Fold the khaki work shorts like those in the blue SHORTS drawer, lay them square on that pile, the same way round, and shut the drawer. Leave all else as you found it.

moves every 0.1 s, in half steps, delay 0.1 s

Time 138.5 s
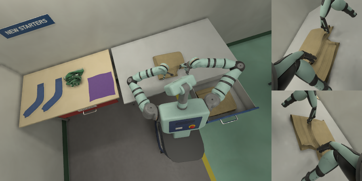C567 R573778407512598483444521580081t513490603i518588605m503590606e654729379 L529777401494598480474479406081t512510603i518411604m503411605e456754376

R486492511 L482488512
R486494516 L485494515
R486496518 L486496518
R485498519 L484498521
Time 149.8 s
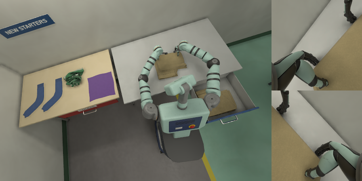C567 R567790468502599485485515598055t513506605i517573606m504573605e623742398 L518791461501599485510485402054t513494605i518427605m504428605e481761383

R502504496 L500500496
R500504496 L500500496
R500504496
R500506496 L500500496
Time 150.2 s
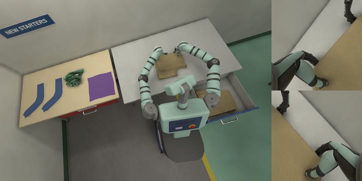C567 R567792467502599485485515598055t513506605i517573606m504573605e623743398 L518791461501599485510485402054t513494605i518427605m504428605e481761383

Rt500500499i501500500
L499500497
L499502497
Lm499499500
Ri501500500
R499506497t499499500 L499502497498500499500i500499500
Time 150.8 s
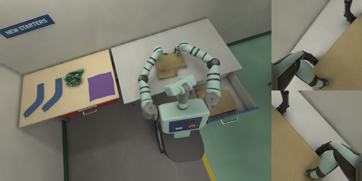C567 R567792467502599486485514598055t513506604i517573605m504573605e623743398 L518792461501599485510485402054t512494605i518427605m504427605e480762383

Lm500499500
hold
Lt501501499m500499500
Rt500500501
Ri502500500
hold
Lm500498500
R500506496t500501500i500498500m500498500 Lt500498500i500501500m500499500
Rt500502500i499497500m500499500 L500502496t500498501i500502500m500502500
R501506494t501510499i499491500m500496500 L499502493t500496501i500503500
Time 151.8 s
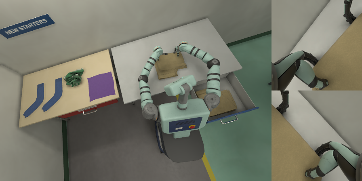C567 R567792467502599486485514598055t513506605i518573605m504573605e623743398 L518792461501599485509485402055t513494604i518427605m503427605e480762383

R501506492t501520497i499485499m500493499 L499502493t500495500m500501500
R501506492t501523496i499482498m500491499 L500502491t500487499i500509500m500503500
R501504492t502524495i500482497m500489499 Lt501478497i499515499m500507499
R501504494t501515497m500490499 L501502494t501477496i499517498m500509499
